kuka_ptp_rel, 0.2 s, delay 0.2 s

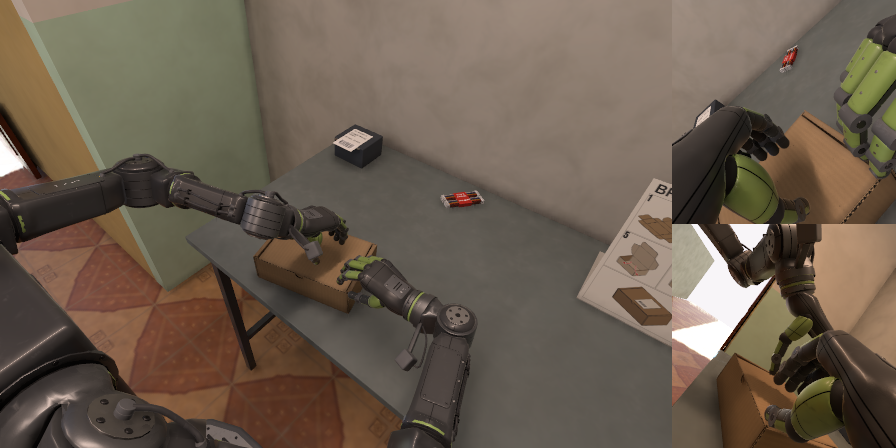R joints 41 46 -43 71 143 -75 -92, 485 -176 121, 2 74 -67, 4 67 74, 22, tips 15 28 125, 21 65 126, 4 65 125, -12 66 122, -27 68 109. L joints 72 7 -82 92 27 -83 75, 534 -85 131, 17 -2 -99, -98 14 -17, 56, tips 15 -11 125, 21 -83 125, 4 -83 125, -12 -83 122, -27 -85 109. Torso joints 396. Base. Camera 91 -444 759, 57 44 -70, 61 -79 0

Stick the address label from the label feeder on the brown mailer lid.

R: PTP_REL {A1 -0.14, A2 0.16, A3 0.06, A4 0.37, A5 0.04, A6 0.17, A7 0.06}
R: GRIP(22.2)
L: PTP_REL {A1 0.01, A2 0.02, A3 -0.01, A4 0.17, A5 -0.04, A6 -0.13, A7 0.07}
L: GRIP(56.7)
SET_base({forward 24.6, left 2.0, turn_left -1.18})
